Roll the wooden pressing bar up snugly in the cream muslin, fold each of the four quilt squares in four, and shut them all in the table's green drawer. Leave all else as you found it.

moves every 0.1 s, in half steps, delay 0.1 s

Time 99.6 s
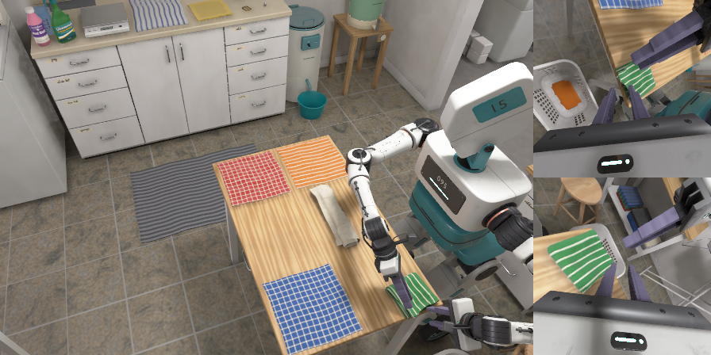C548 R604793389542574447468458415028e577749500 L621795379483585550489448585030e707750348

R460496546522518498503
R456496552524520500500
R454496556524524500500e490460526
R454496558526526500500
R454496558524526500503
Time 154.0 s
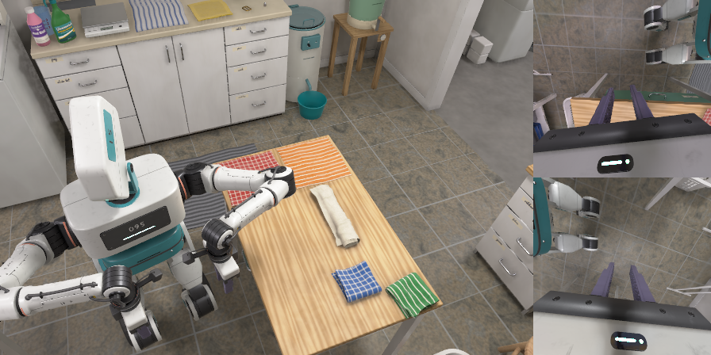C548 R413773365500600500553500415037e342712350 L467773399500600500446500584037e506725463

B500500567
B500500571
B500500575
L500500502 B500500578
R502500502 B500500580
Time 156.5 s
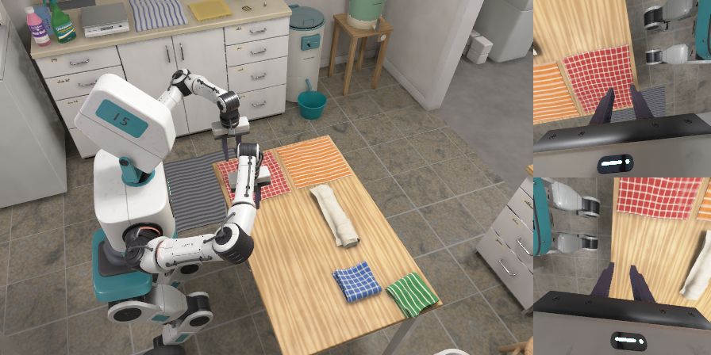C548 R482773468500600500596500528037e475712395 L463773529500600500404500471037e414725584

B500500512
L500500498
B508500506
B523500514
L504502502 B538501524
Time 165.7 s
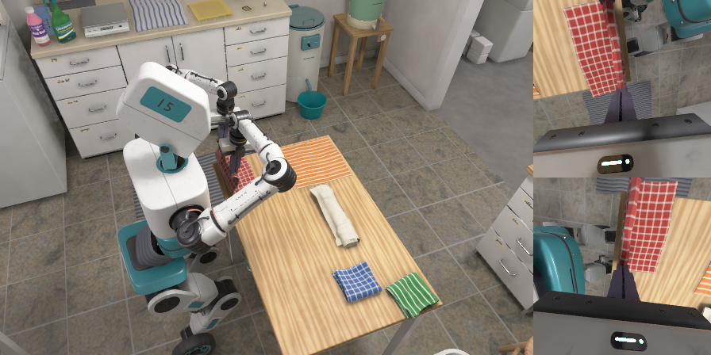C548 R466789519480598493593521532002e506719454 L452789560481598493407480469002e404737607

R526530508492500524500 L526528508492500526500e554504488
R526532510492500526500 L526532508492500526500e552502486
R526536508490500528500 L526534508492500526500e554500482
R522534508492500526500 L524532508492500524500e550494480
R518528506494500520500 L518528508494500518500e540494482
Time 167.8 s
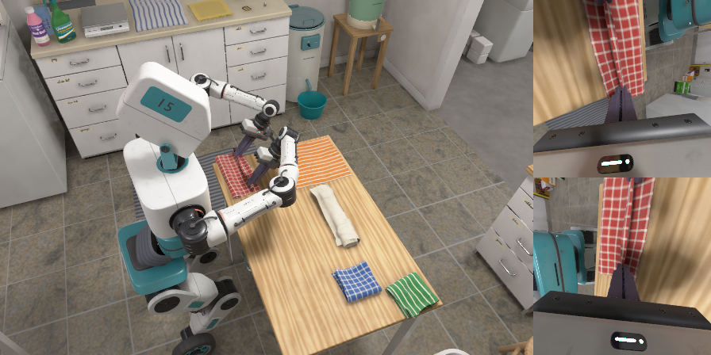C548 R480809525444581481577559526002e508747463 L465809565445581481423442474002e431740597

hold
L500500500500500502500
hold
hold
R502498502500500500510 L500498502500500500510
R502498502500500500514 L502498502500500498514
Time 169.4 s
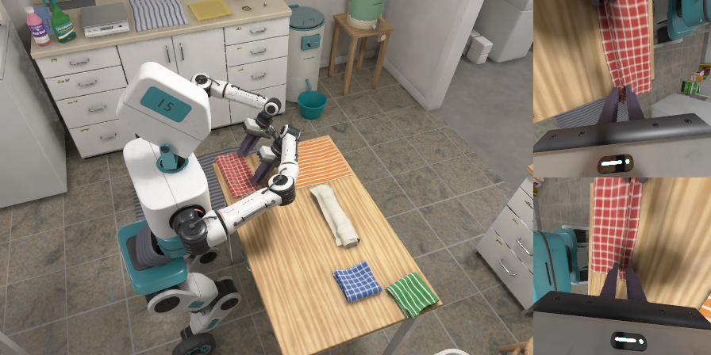C548 R486809527451585484581552528018e508745464 L471809568451585483419448473018e432740596

R522500508502500490500e496486502 L524500508504500490500
R520500506504500490500e500488502 L524500508504500490500
R518498506504500490500e500488498 L516498506504500490500
R518496504504500490500e502490496 L508496504502498490503
R518492496504500490500e506482488 L500494506502494490500
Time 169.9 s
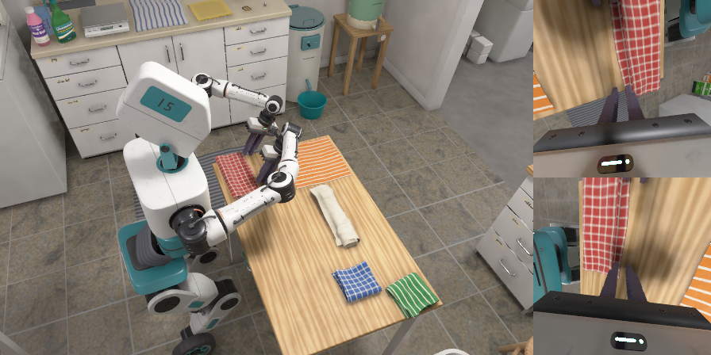C548 R492809529459590486585544529018e507742464 L476809569458590486415456471018e431739596

R520486486504500490504 L496490510502488490506
R522480476504500490500 L492486514502482488500e456486522
R524474470506502488507 L492482518500476486505e448486524
R526470462506502488500 L488480520496472488500e444490524
R528466456506500488503 L488476522496468488505
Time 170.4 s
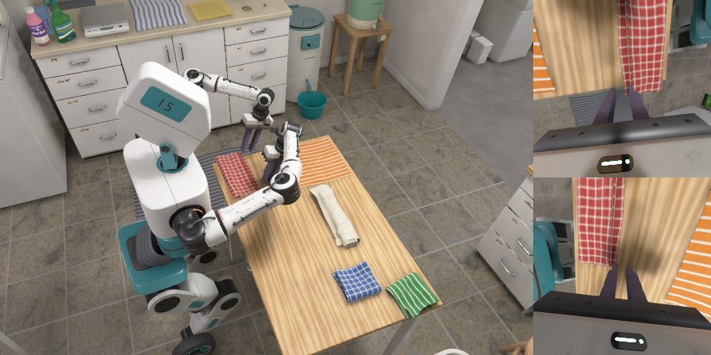C548 R498804523468594491589533530025e512734453 L475806573472594481416466457029e419736602

R528464452506500488500 L488474524494466490500
R528464450506500490503 L486474526492466490505
R528466452506500490500 L486476526492468490500
R526466454506500490503 L486476526490470492504
R522466456504500492500e500472446 L488476524490472494500
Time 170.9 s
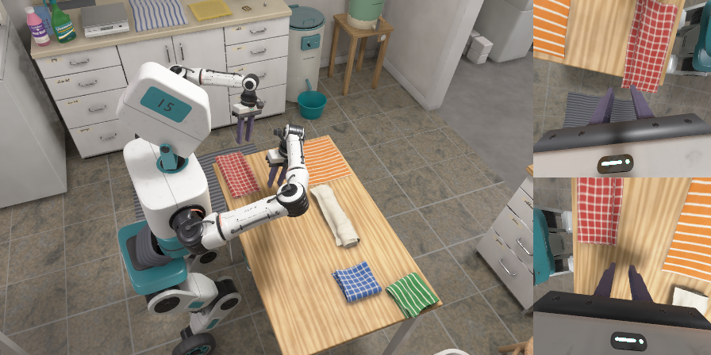C548 R505795510479598497592521532035e515727435 L471799580489594469430470435043e402737607

R522470460502500492500 L490480522490474496500
R518476466502500494500 L492484516492480496500
R514482474502500494500 L494486512494484498500
R508490486 L496492508
R502496496500500500500 L498498504498498500503
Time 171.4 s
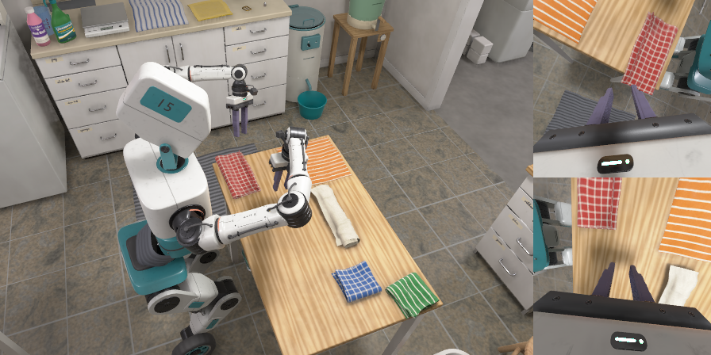C548 R510788501485599500594514532035e515723426 L469794584499592461443467425043e394738608

hold
hold
hold
hold
hold
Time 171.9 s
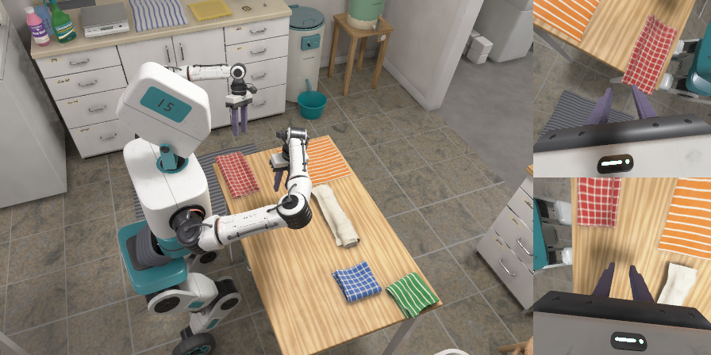C548 R510788501485599500594514532035e515723426 L469794585500592460443467425046e394738608

hold
L496504498496492500500
L492510496492482500500
L486512494488478502500
L486512494486476504503
L484514494486474504500
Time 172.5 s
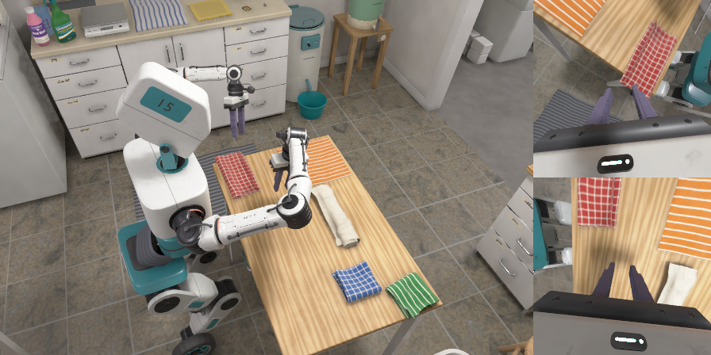C548 R510788501485599500594514532035e515723426 L466796583505588453456460420046e388741609

L484516494484472504504
L482516492482472506500
L482518492480472506500
L482518492478472506500
L480518492478472508503
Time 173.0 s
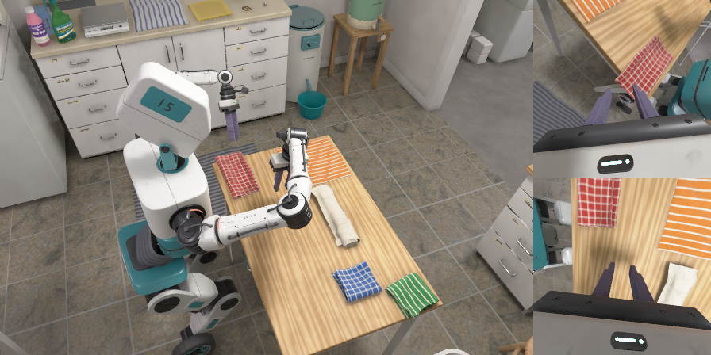C548 R510788501485599500594514532035e515723426 L462801581515579441480444420050e378746608

L482516494478474510500
L484516492478476510500
L484516492480478510500
L484518494482482510500
L488516494482484508500
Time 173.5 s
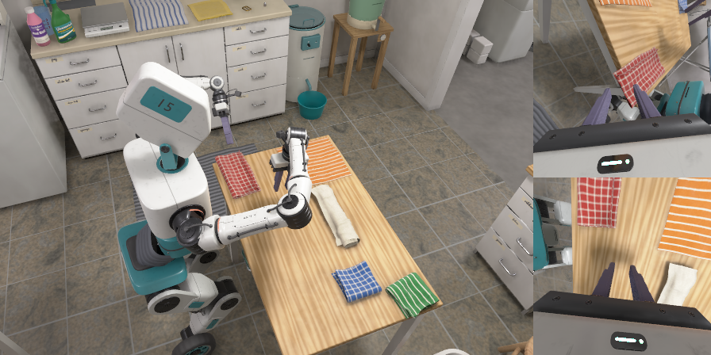C548 R510788501485599500594514532035e515723426 L457805579522569431502429430053e370749607

L490514494484486508503
L492514494486488508500
L494512494488490506500
L498512490492494504500
L502512484494496504500
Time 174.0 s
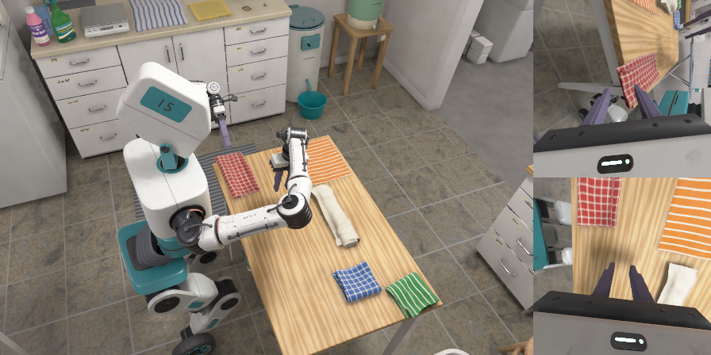C548 R510788501485599500594514532035e515723426 L455809578526561425514421440056e368751606

L506510474494496504500
L508510468494498502500
L510510466496498502500
L510508466496498502500
L510506470496498502500
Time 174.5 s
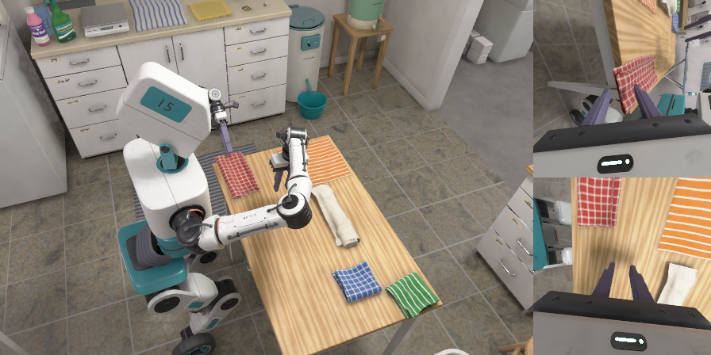C548 R510788501485599500594514532035e515723426 L457812569526558423517419445056e369751607

L508504476
L504502486
L502500496500498500500
L500500500
hold
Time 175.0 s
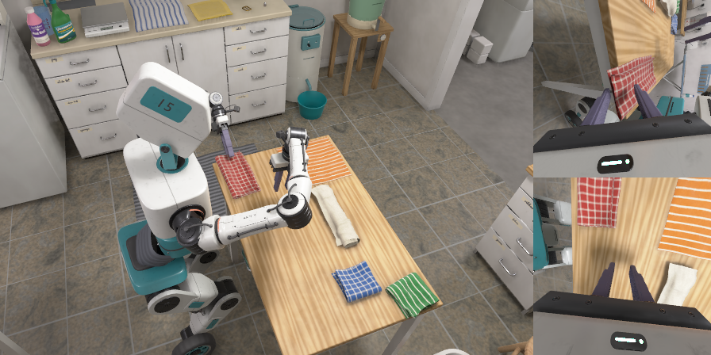C548 R510788501485599500594514532035e515723426 L459812566526557422519418446056e370751607

L500500500500500500460
L500500500500500500460
L500500500500500500460
hold
L500500500500500500460
L500500500500500500473
hold
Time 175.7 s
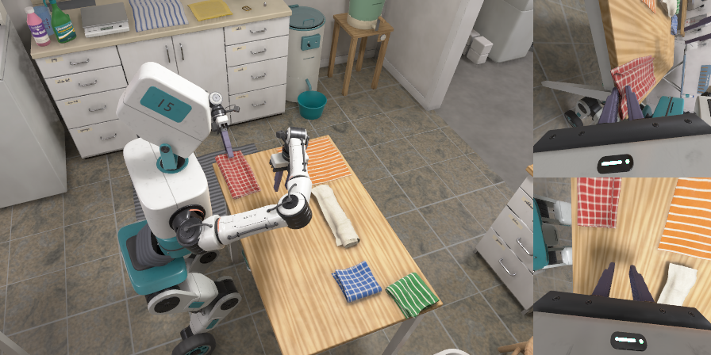C548 R510788501485599500594514532035e515723426 L459812566527557423519418446016e370751607

hold
hold
hold
hold
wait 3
R510500498 L500488498510500502500
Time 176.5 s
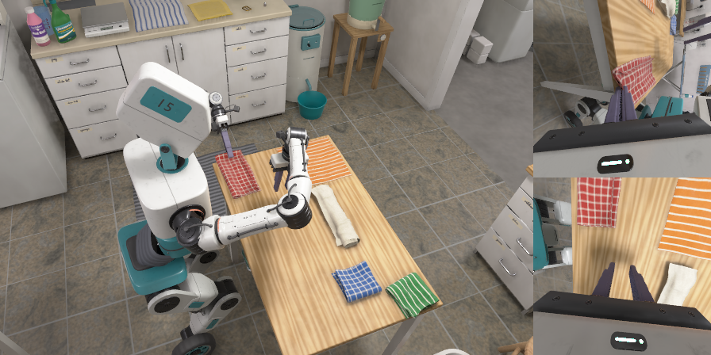C548 R510788501485599500594514532035e515723426 L459812566527557422518418446003e370751607

R520500494502500498500 L502472494518500506500
R526500490 L504460490522502508500
R528500490500500496500 L504456486524502508500
R528502492500500496500e500498498 L506460486524500510500e512478502
R524500494 L506464484524500510500
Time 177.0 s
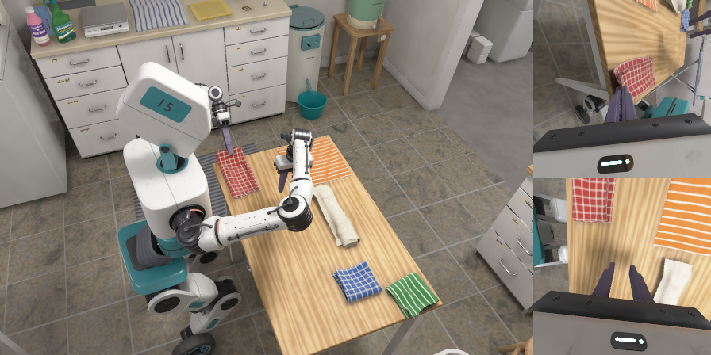C548 R516788499487599501594512532035e515724424 L459803563522572434523430432002e370748607

R520500494 L508466480526500508500
R520500494500500498500 L508470476528500510500
R520500494 L510474474528500510500
R518500494502500498500 L512476474528500510500
R518500494 L512480472528500508500
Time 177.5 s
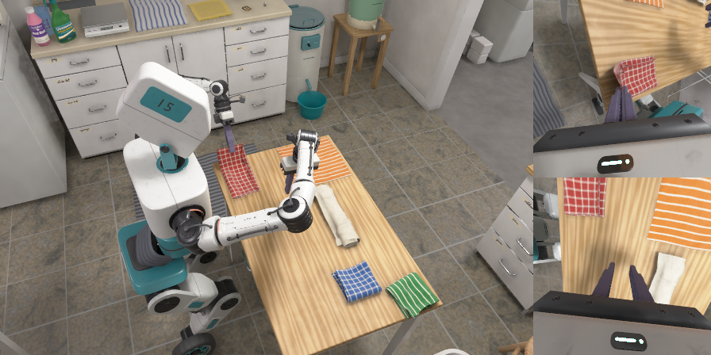C548 R522788498488599501594511532035e515724423 L462795557515588455528452417002e381740608

R518500494500500498500 L510484472528500510500
R518500494500500498500 L510486472528500510500
R516502494500500498500 L512486470528500510500
R516500494 L512488468528500508500
R516500496500500498500 L512490468528500508500e580442468
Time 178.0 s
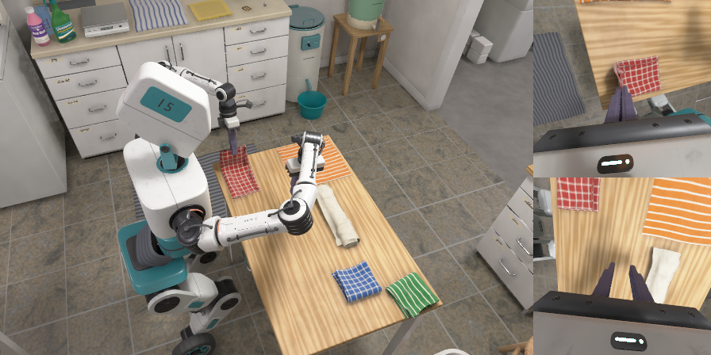C548 R526788496490599502594509532035e515725422 L465791550507598480532479407002e401727605

R516500496 L512492468528500510500e584440458
R518500494502500498500 L512494466528500510500e584446452
R520500494 L512502464526500510500e584452444
R520500494500500498500 L514506462526500508500e586460434
R520502494500500498500 L516510462528500508500e586466428
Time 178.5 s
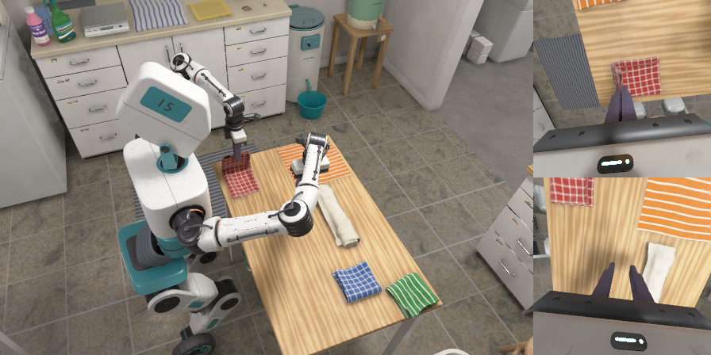C548 R531788495491600503594508532035e516725421 L468790540498600507532507406002e424713591

R520500494500500498500 L516512462526500508500e582474420
R520500492502500498500 L514516462524500508500
R520500494502500496500 L514518464524500508500
R518500494 L512524466524502508500
R516500496 L512530466520502508500
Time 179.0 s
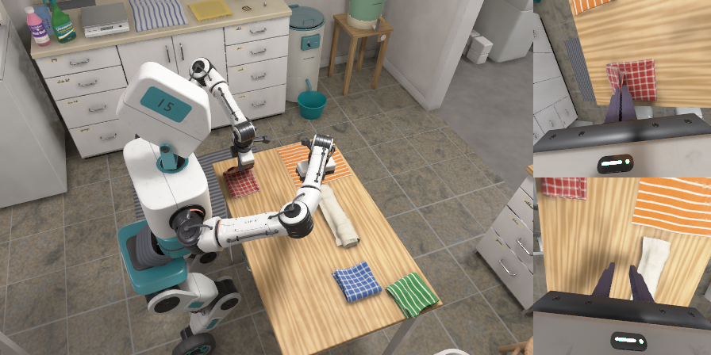C548 R537788493493600504594505532035e516726420 L472794530490594531531533411002e444709569

R514500496 L512532472518500506500
R512500498 L510528478514500504500
L504516486508500502500
R500498500500500498500
hold
